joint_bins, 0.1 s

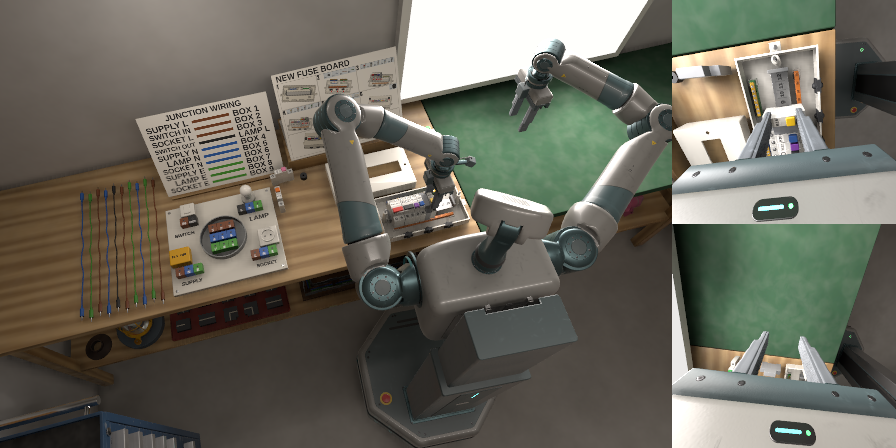R joints 106 54 -86 105 -77 104 -41, 564 -332 238, 0 0 -100, -100 -7 0, 56. L joints 114 7 -113 121 -78 62 19, 424 -33 84, 0 0 -100, -100 -7 0, 44. Torso joints 617. Base. Camera -301 381 1408, 46 -6 -88, -18 -98 -3

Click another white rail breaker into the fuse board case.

128 128 128 128 128 128 128 112 126 127 127 128 126 127 129 68 128 128 128 128
